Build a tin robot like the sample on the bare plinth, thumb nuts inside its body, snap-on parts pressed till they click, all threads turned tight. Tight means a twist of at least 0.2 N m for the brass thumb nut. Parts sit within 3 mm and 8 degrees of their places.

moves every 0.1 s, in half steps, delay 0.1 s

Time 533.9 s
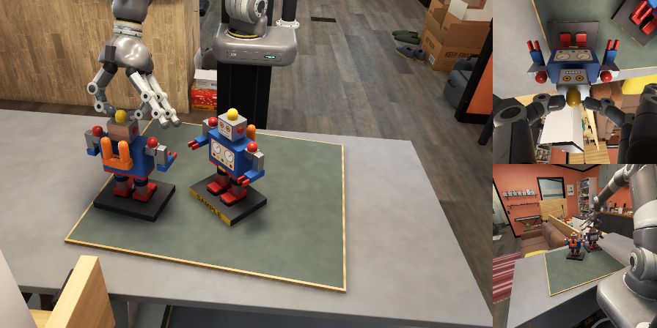C537 R437620448489592463594497466029t500473658i530622660m500525660r470624657e473523563

R500498500519502495500i500505496
R500498500519500495500
R500498500519500493500i500503497
R498500500521500492500
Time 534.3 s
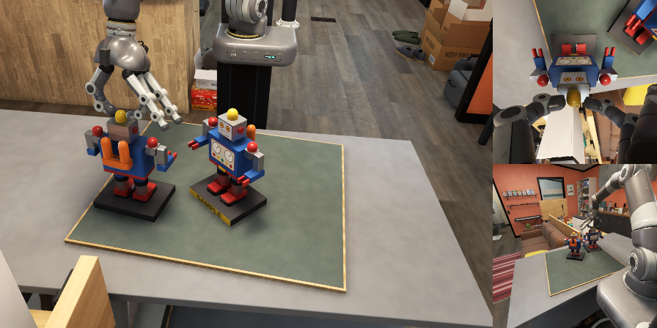C537 R437620448493597476594498465029t500473658i530625657m500525660r470624657e472527557

R498500500521500494500
R500500498519502495500
R500500500519502495500
R500500500519500495500
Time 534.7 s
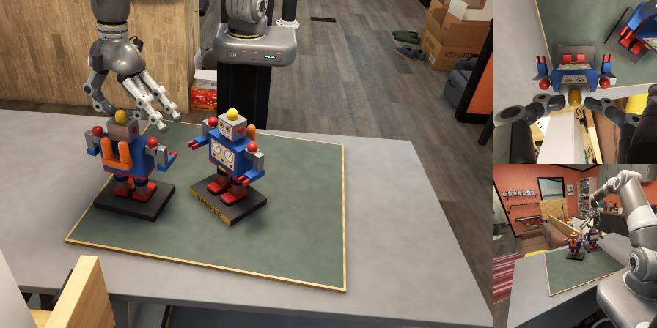C537 R437620449498600491593499464029t500473658i530625656m500525660r470624657e470535548

R498500498516500497500
R500500500508500499500
hold
R500500502
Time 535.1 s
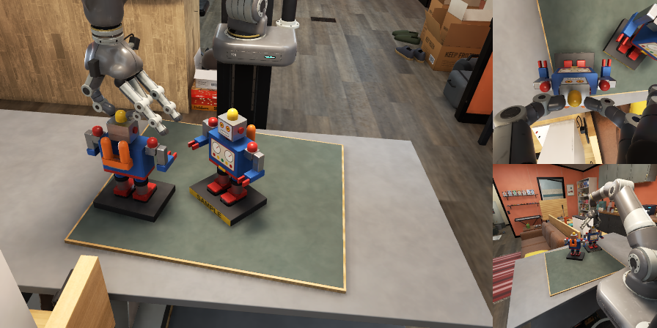C537 R437620449500600500593500464029t500473658i530625656m500525660r470624657e470543542

hold
hold
Rt500504500m500496500
Rt500505500m500495500
